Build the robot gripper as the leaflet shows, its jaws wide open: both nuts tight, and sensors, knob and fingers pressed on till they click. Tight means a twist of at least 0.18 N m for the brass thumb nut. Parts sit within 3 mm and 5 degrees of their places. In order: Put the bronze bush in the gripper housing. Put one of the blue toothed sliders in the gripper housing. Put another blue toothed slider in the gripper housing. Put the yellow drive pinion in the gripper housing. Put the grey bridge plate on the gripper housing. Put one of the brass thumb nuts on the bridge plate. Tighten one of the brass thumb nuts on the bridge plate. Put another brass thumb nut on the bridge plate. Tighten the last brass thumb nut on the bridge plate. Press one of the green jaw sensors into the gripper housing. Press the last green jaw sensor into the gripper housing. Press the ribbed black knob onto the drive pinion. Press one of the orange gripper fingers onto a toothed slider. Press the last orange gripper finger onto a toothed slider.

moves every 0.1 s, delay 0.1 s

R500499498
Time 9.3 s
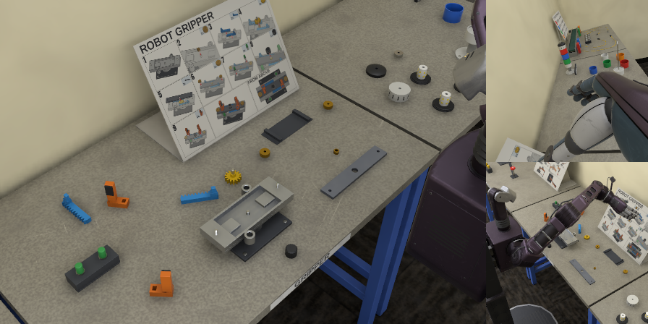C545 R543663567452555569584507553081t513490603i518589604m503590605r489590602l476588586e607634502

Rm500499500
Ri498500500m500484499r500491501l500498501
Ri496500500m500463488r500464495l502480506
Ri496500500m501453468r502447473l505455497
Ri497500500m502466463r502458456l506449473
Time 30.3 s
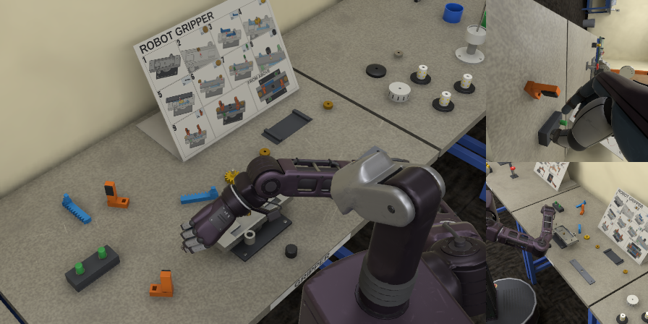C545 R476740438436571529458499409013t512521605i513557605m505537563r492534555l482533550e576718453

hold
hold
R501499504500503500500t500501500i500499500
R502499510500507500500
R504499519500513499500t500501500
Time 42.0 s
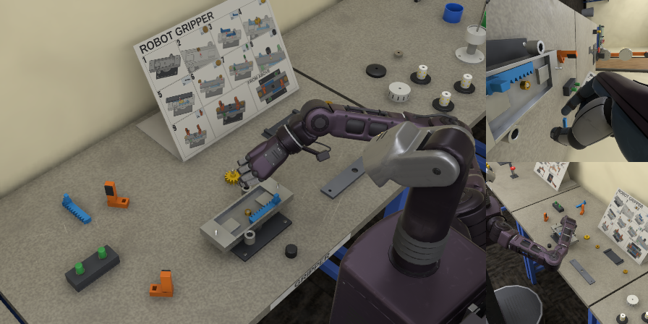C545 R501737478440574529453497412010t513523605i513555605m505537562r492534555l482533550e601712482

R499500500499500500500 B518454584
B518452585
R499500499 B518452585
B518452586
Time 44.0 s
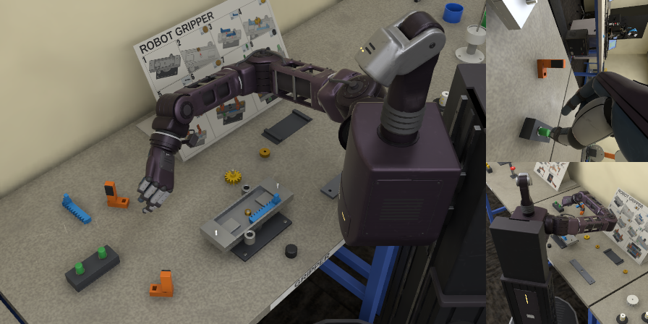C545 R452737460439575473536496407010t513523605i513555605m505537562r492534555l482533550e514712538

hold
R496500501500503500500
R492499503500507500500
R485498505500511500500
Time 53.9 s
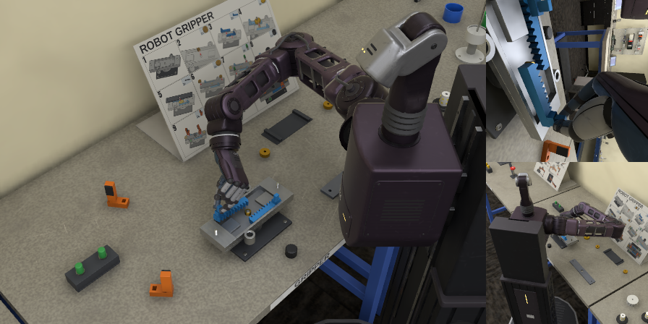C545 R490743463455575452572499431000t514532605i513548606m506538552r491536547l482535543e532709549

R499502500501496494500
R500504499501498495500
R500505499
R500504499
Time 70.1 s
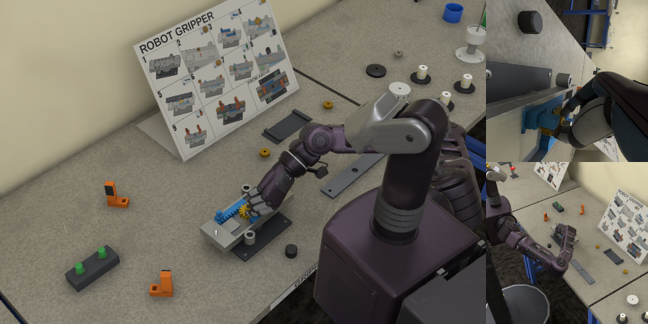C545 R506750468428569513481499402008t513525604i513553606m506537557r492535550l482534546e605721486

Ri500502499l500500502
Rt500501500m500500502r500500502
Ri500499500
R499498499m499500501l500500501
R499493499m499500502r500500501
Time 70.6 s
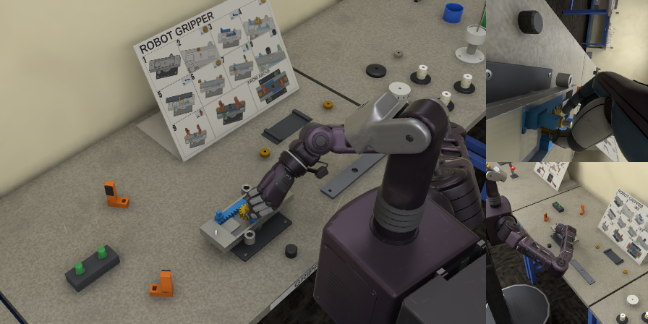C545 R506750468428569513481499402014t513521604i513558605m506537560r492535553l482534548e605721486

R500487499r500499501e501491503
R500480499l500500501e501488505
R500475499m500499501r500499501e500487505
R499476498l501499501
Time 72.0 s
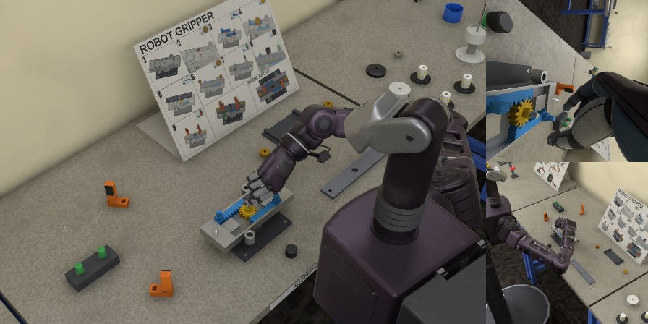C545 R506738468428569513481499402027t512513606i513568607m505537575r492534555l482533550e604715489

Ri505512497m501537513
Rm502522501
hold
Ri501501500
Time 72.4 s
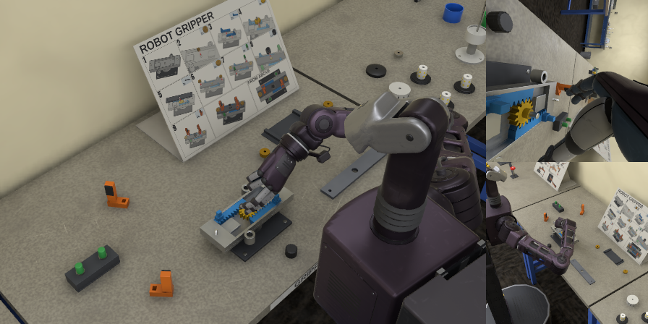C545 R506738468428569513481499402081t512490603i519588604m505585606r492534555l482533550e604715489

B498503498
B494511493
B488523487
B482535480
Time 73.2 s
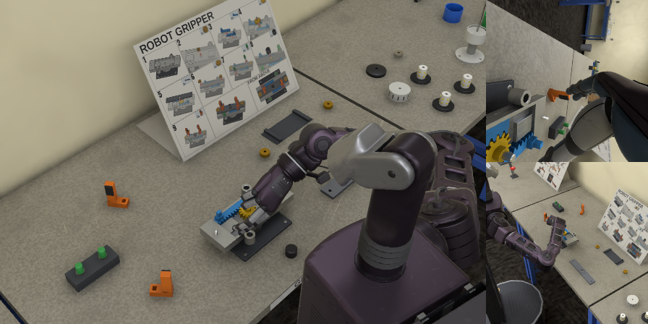C545 R503738453430569518474499403081t512489603i520589604m505590605r492534555l482533550e602715466

B471557467
B474552470
B477544474
B482534480
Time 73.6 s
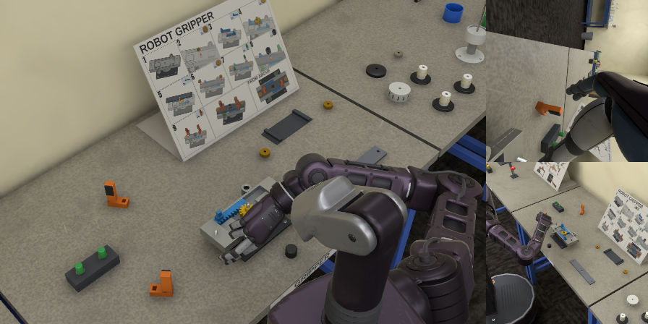C545 R497738435432569525465499406081t512489603i520589604m505590605r492534555l482533550e598715439

B488523486
B494510493
hold
hold
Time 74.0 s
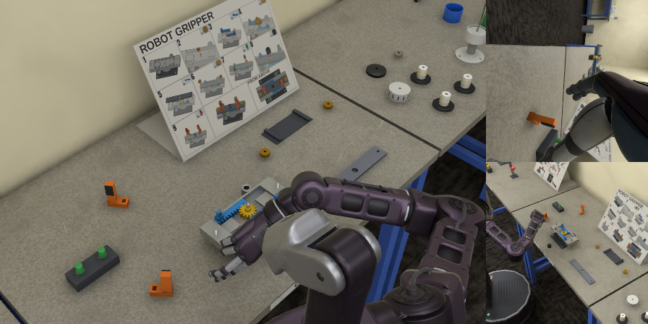C545 R494738427433569528461499408081t512489603i520589604m505590605r492534555l482533550e596715426

hold
hold
hold
hold
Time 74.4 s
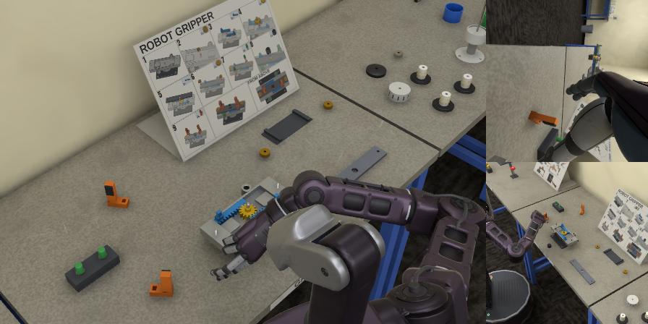C545 R495738428433569528461499408081t512489603i520589604m505590605r492534555l482533550e596715427

hold
R503500504499503499500t500504501i500496501m500495500
R507499508498507498500t500512501i500488501m500488500
R514498515497512496500t500515501i500487501m500488500
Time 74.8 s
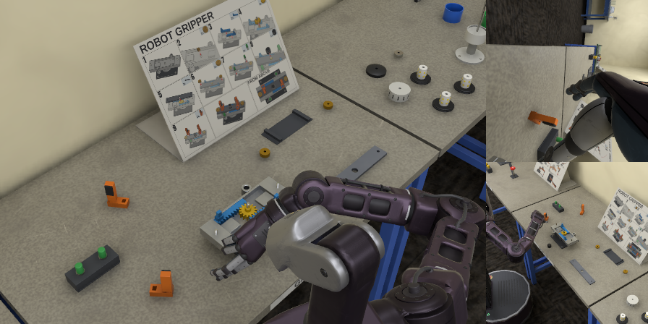C545 R495738428433569528460499408081t512490603i520588605m505589605r492534555l482533550e596715426

R519498521497515494500t500512500i500489500m500488500
R522498525496518494500t500502500i500500499m500498500
R523498526495519493500t501507500i500496500m500494500r500500499l500500499
R523498527495519493500t500503500i500499500m500499500r500500501l499500500
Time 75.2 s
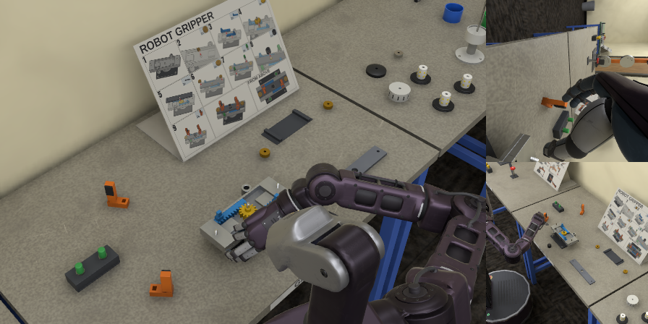C545 R502737436444574536443498418057t512505604i520574605m505575605r492534555l482533550e602711424

R523498527495519494500t500508500i500497500m500497500r500500499l500500499
R523499528495520494500t500501500i500497500m500497500r500500501l500500501
R523498527494519495500t500504500i500498500r499500500l501500500
R524498528494519495500t500498500i500498500r500500501l500500501
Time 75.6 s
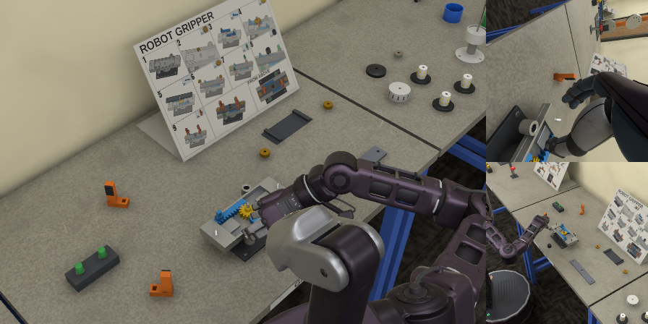C545 R514737448463582544422498438048t513510605i520571605m505571605r492534555l482533550e608706421

R524498528493519496500
R523499528493520496500
R523499528493520496500
R523498528493519496500
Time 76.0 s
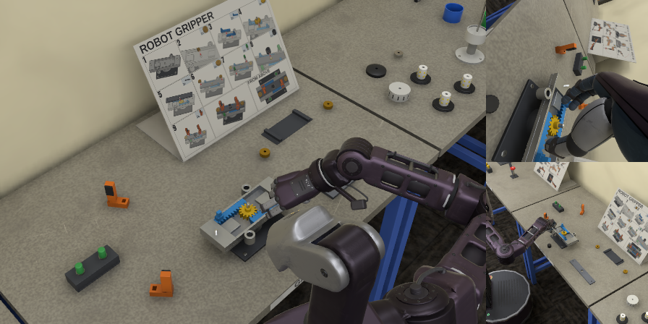C545 R524737460479588543408497460049t512509605i520570605m505570605r492534556l482533550e610704420

R524498528493519497500e502491500
R524499528493519498500
R524499528492520498500
R524499528492520499500
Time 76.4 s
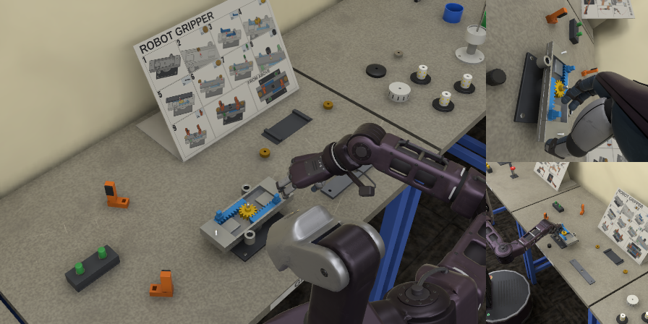C545 R532737469491592538402498482049t512509605i520570605m505570605r492534556l482533550e611702420

R524498529492520499500
R524499529493519500500
R524499529493519500500
R524499528493519501500
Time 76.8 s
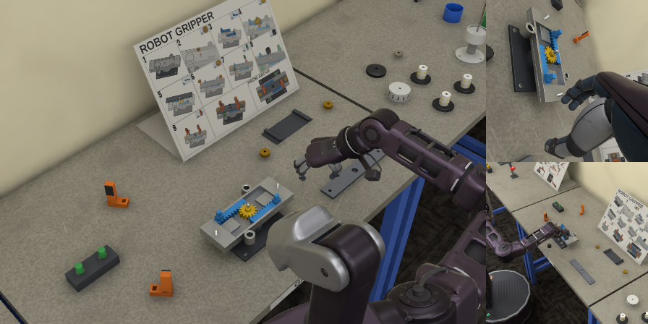C545 R543737481501596528400498509049t512509605i520570605m505570605r492534556l482533550e610701421

R524499528492519501500
R524499528492519502500
R524499529493520503500
R525499529494520503500
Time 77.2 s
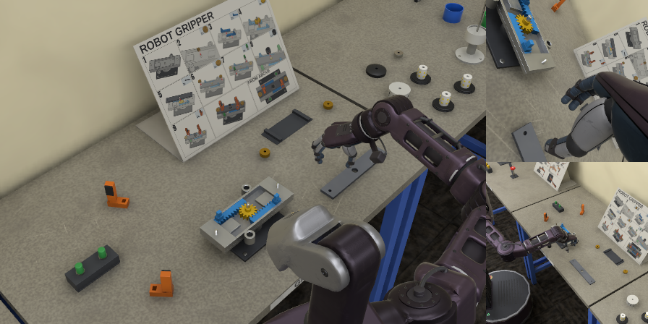C545 R552737492505599516406499534049t512509605i520570605m505570605r492534556l482533550e607701423

R525500528494519503500
R525502528494519503500
R523506527494518503500
R520518522495515503500
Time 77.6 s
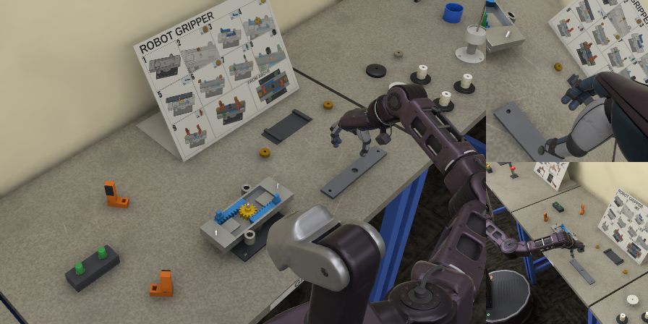C545 R562737503503600506418499558049t512509605i520570605m505570605r492534556l482533550e602700426

R514529516497511502500
R508538508499506501500
R502539502500503500500
R500534499
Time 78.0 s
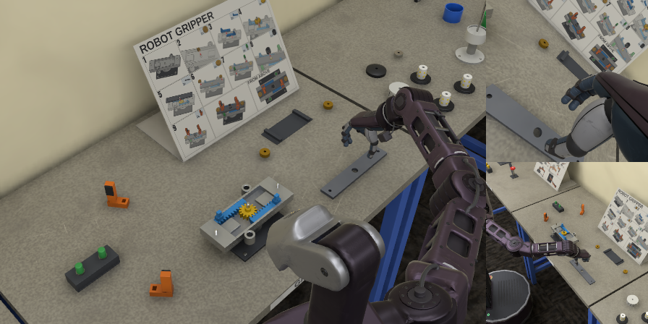C545 R569747510499600500429500570049t512509605i520570605m505570605r492534556l482533550e596703430

R499525499e495508501
R499513499
hold
hold
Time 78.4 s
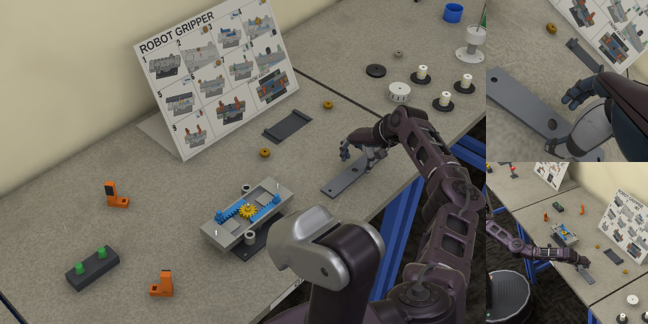C545 R569758510500600500429500571049t512509605i520570605m505570605r492534556l482533550e594707430

hold
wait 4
R499505498
R499511498500499500500
R499513498
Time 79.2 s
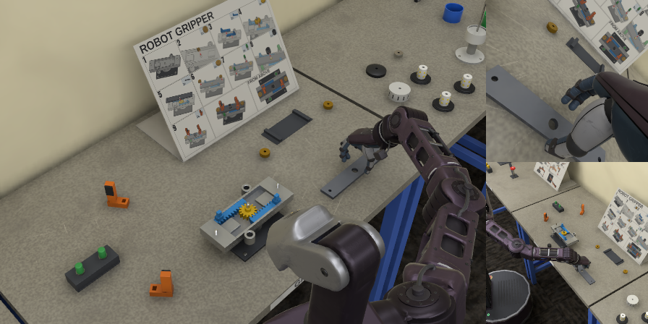C545 R569758510500600500429500571049t512509605i520570605m505570605r492534556l482533550e594708430

R499511499
R499506499
hold
R500500498500500499500
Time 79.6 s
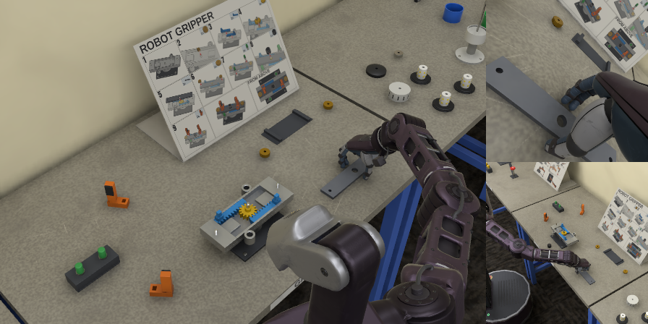C545 R568763510500600500429500570049t512508605i520570605m505570605r492534556l482533550e592710430

hold
hold
Rt500505500i500495500m500495500
hold
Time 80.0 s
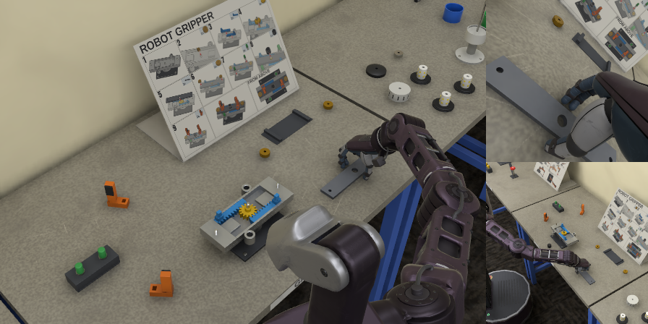C545 R568763510500600500429500570049t512509605i520570605m505570605r492534556l482533550e592710430

R500500499i500495500m500495500
Rt500504500i500495500m500495500
R500500499t500504500i500495500m500495500
Rt500504500i500495500m500495500
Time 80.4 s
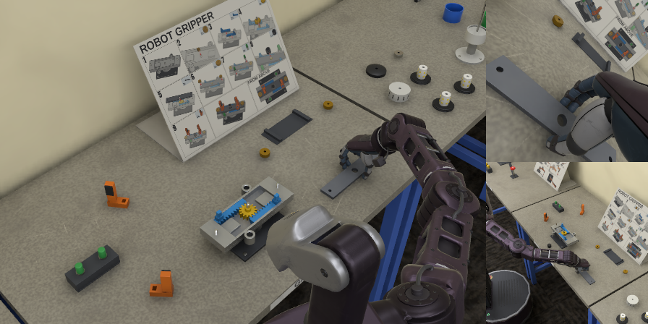C545 R569763510500600500429500570040t513513605i520565605m505565605r492534556l482533550e592710430

Rt500505500i500495500m500501500
Rt500502500i500499500m500499500
Rt500507499i499497499m500497499r500500498l500500499
Rt501511498i499495499m500494499l501500498
Ri499494499r500500497
Rt501511498i500493499m500494499l501500498
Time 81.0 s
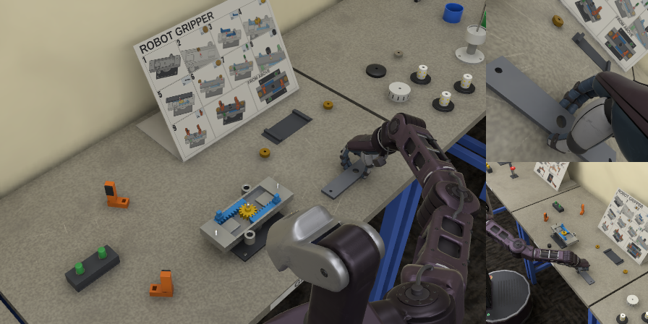C545 R569763510500600500429500570034t513515605i520562605m505562605r492534553l483533548e592710430

Rr500500498l501500498
R499496499r500500498l500500498
R499490499
R499479499i499494499r500500498l500500498
R499466498
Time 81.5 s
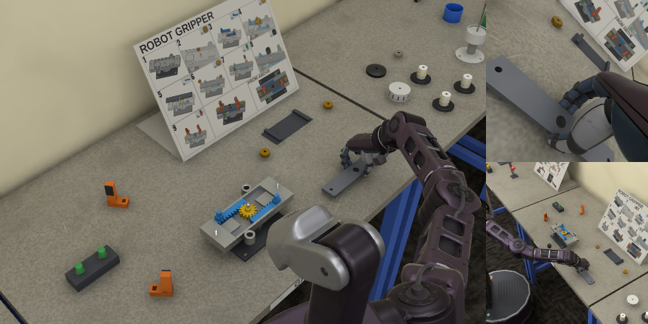C545 R569761510500600500428501570034t513515605i520561605m505562605r492534551l482533546e593709430

R498455497r500500498l500501498
R495447495
R485451489
R471464480r499501499l500501499
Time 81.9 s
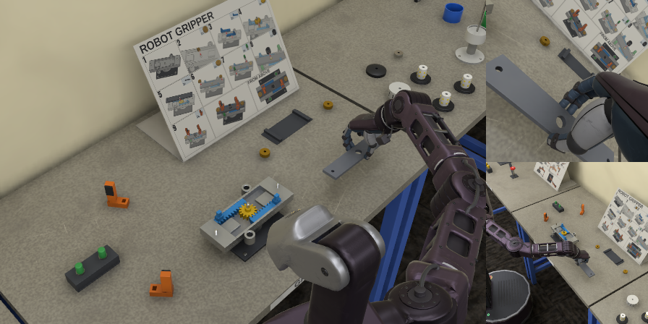C545 R567742509500600500429500570034t513515605i520562605m505562605r492533549l482534544e598701429

R460480472e516493491
R453490469e511496494
R451496467r500501499l500501499e506500496
R450499467e500501500
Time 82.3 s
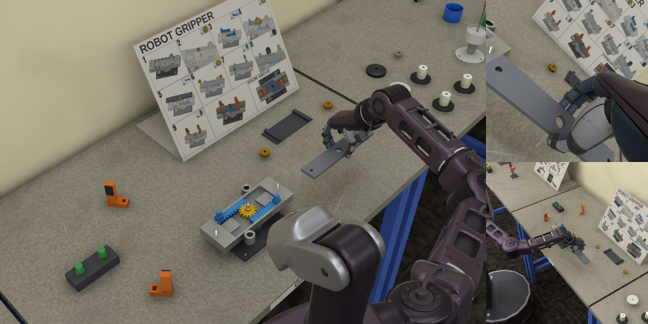C545 R550737498501600500429500570034t513515605i520562605m505562606r491535548l482535543e602700427

R451499467
R451499467
R451499467
R451499467
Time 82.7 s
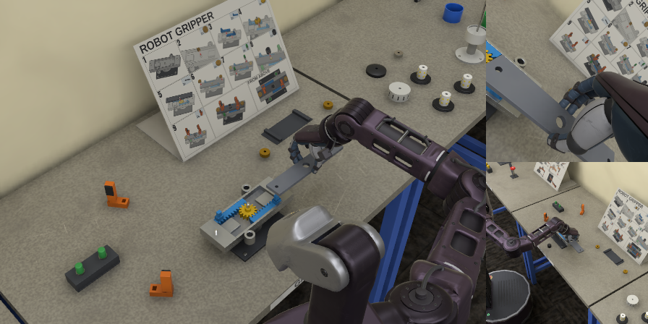C545 R531737485501600500429500570034t513515605i520562605m505562606r492535547l482536543e600700428

R451499467
R452499467
R454501469
R458505472e476505509
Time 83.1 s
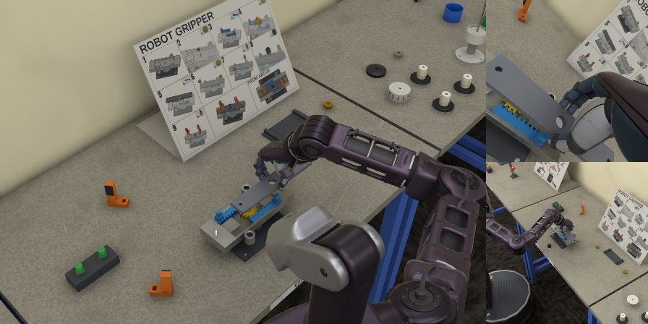C545 R512737473500600500429500570034t513515605i520562605m505562606r492535547l482536543e591702432

R469510479e481506506
R483514488e491506502
R495514495
hold
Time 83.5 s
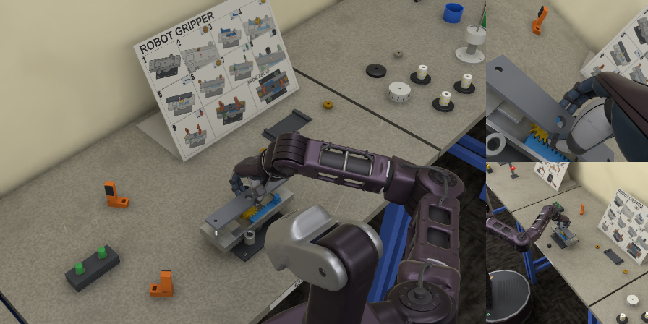C545 R504742468501600500429500570034t513515605i520562605m505562606r492535547l482536543e586704434

hold
hold
hold
R499499500501499499500
R498500501502499498500
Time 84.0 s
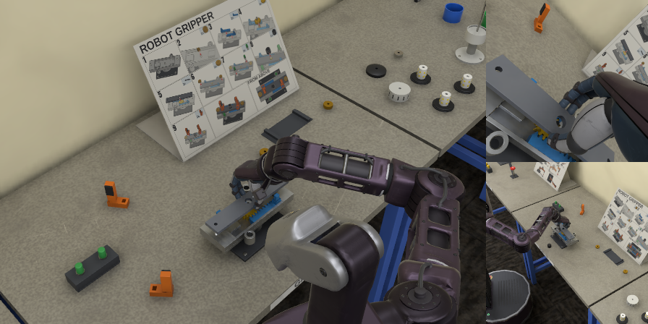C545 R504743468500600500429500570034t513515605i520562605m505562606r492535547l482536543e586705434

R498501501
R499502500
R500503499
R500504498
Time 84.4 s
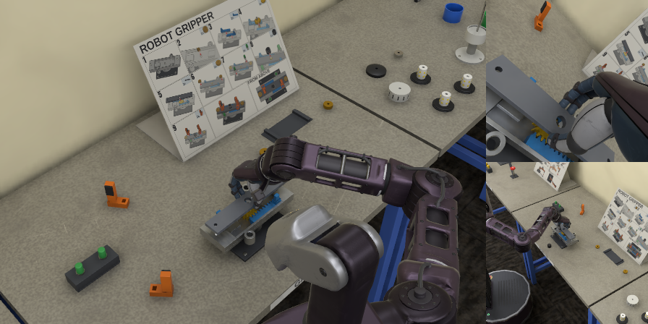C545 R504744469502600501428500569034t513515605i520562605m505562606r492535547l482536543e585705434

R500505499
R499505499
R499503499
hold
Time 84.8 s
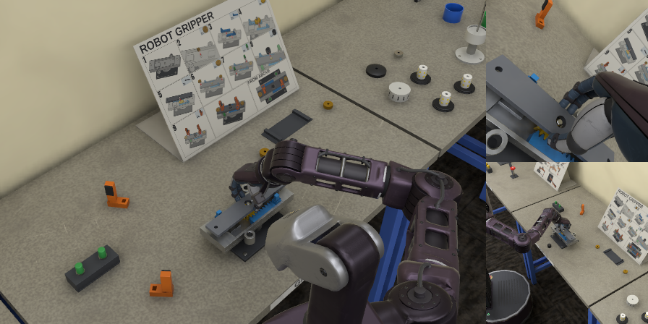C545 R504746469502600501428501569034t513515605i520562605m505561605r492535547l482536543e585706434

hold
Rt500511498r500501499
hold
R500500498
R500503498
R500506499
R499506499
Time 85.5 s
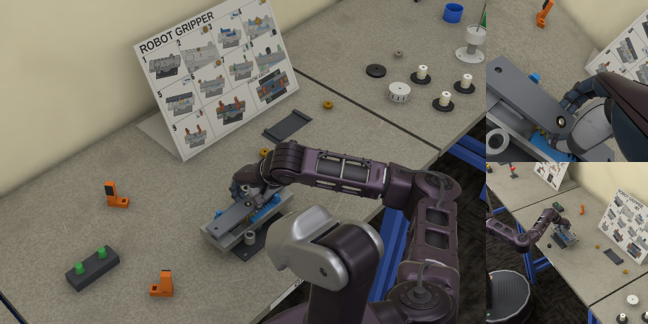C545 R504747468502600501428500569034t513515605i520561605m505561606r492536547l482536543e585707433

R499504499
hold
hold
hold
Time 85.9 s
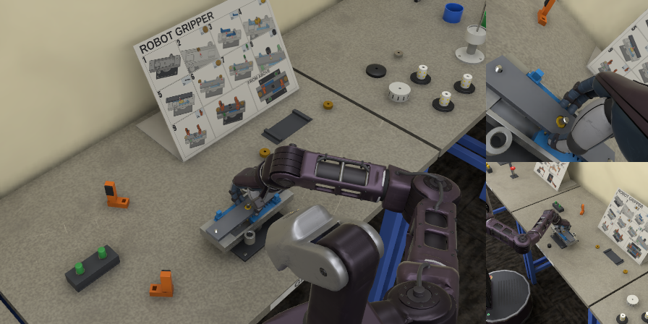C545 R504749469502600501428500569034t513515605i520561605m505561606r492536547l482536543e585708433

Rt500506499i500497499m500497499
Rt501500500i500499500m500499500
Rt500498500i500502500m500502500
R499497499t500496500i500505500m500505500
R499493498t500494500i500508500m500508500r500500501l500500501
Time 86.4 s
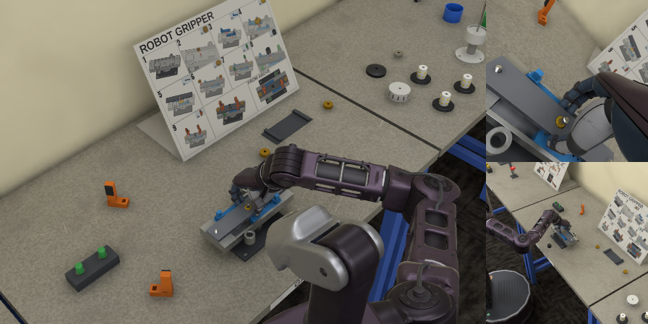C545 R504749469502600501428500569039t513512605i520564605m505564606r492536547l482536543e585708433

R500487498t500496500i500506500m500506500r500498505l501498503
R500480499t500499500i500503500r500499504l501497504
R500475499r500498504l500499503
R499477499r500499504l500500502
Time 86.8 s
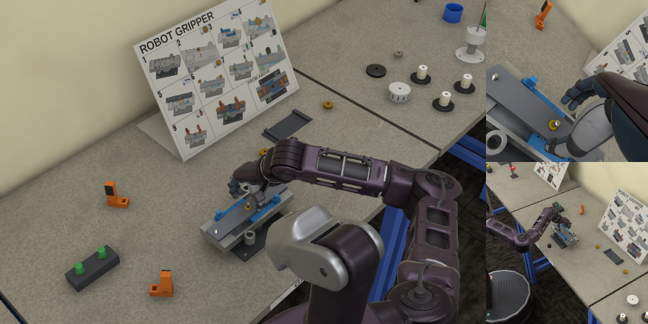C545 R504743469502600502428500569048t513509605i520569605m505569606r492534551l482533546e585706434

R499482499r500500504l500500501
R499490499l500500501
Rl500500501
Rl500500501
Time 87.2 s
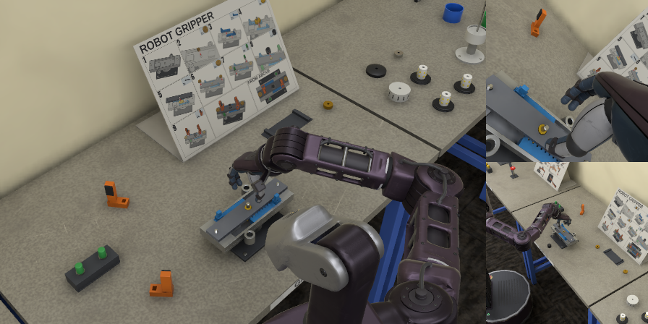C545 R504737469502600501428500569048t513509605i520569605m505570606r492534555l482533548e585703434

Rl500500501
Rl500500501
hold
hold
R500500499l501500501
hold
R500500499
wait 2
Rt500499500m500499499
Rt500495501i498506501m499490496
Rt500488500i496513500m499475483
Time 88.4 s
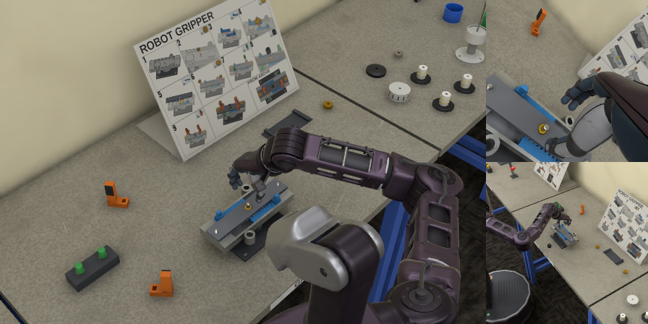C545 R504737469502600501428500569048t513509605i520570605m505568605r492534555l482533550e585703434

Rt500484499i495516499m500471468
Rt500486498i494513498m501479467
Rt500491498
Rt500496499i498502499m500498491
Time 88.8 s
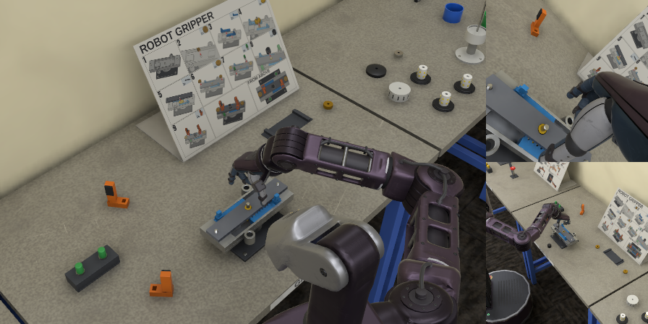C545 R504737469502600501428500569058t513492604i514588604m505537571r492534555l482533550e585703434

Rm500499495
Rm500500496
R500500501501499499500t500514501i500491501
R501499506503497498500t500516501i500488501m500501499
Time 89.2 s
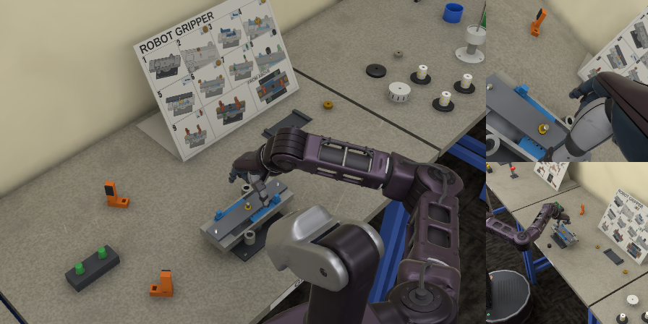C545 R504737469502600501428500569060t513489603i513587604m505536564r492534555l482533550e585703434

R502499514505494497500t500514500i500489500
R503498523507491495500t500512500
R505499530510488494500t500507500i500492499
R506498534511487493500t500507500i500491500
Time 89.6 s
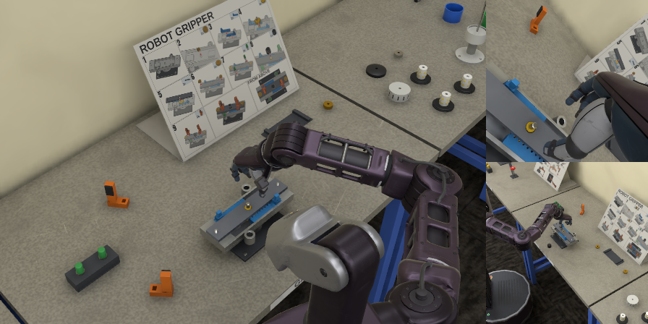C545 R505737474506600507423500564035t513507604i513574606m505537563r492534555l482533550e584702435

R507498535512486493500t500505500i500497500m500500499
R507498536513486493500t500501500i500498500e494493503
R507499536513486493500t500501500i500497500
R507499536513486494500t500505499i500491499m500500499r500500499l500500499
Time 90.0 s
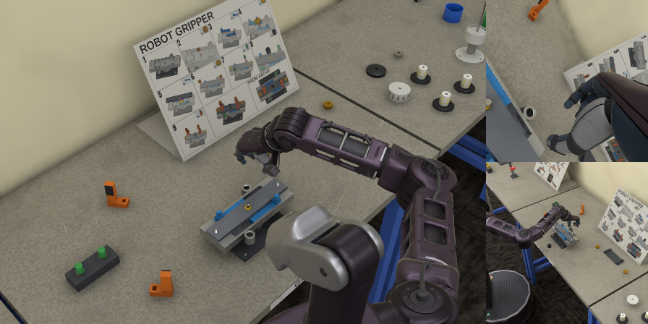C545 R508737489512596524413499549026t513514604i513567605m505537562r492534555l482533550e582700436

R507499536514486495500t500501500i500499500m500500501r500499500l500499500
R508499536514486495500i500501500m500500501
R508501535514486496500r500500501
R508504535514486496500
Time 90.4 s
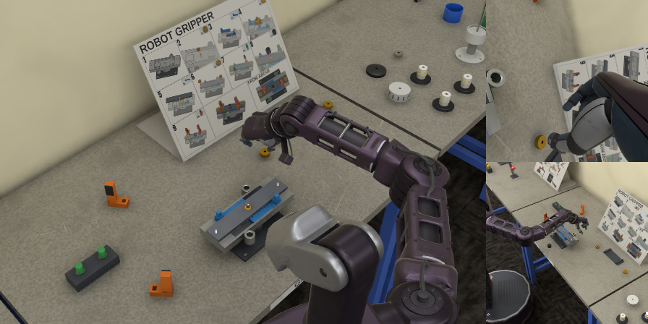C545 R512737506513589545404499529022t513515604i513564605m505537562r492533555l482532550e577700437

R507510532513487497500
R505520526511490497500
R504530518507493498500
R502537509
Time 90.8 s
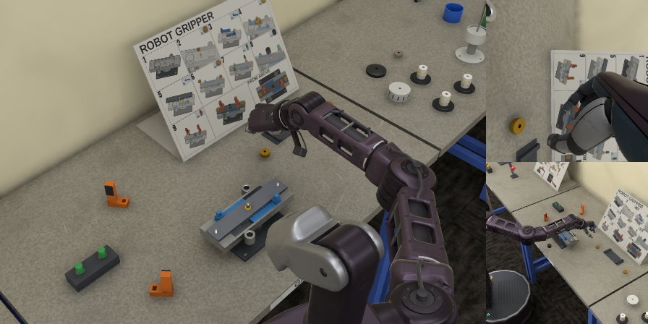C545 R514742518508580559401500513023t513515604i513564605m505537562r492534556l482532550e571705437

R501536504
R499529500501500500500
R500519500
R499509499
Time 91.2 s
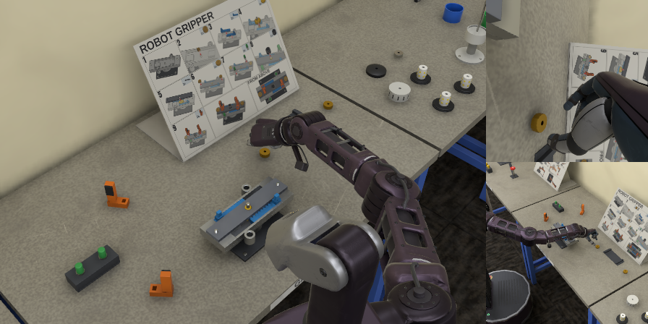C545 R514755521507579561401500511023t513515604i513564605m505537563r492534556l482532550e567711436

hold
hold
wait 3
R500498498
hold
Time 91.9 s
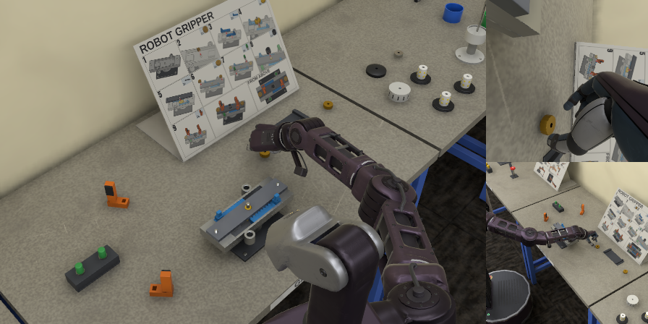C545 R514757521507579561401500511023t513515604i513564605m505537562r492534556l482532550e567712436

R500498499
hold
hold
hold
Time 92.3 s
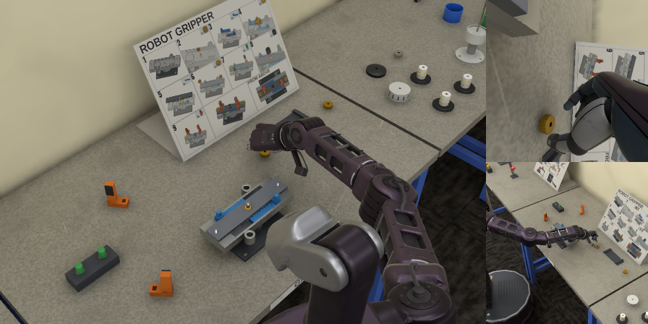C545 R515756521507579561401500511023t513515604i513564605m505537563r492534556l482532550e567711436

R499504501
R500509503
R500512505
R500511506501500499500
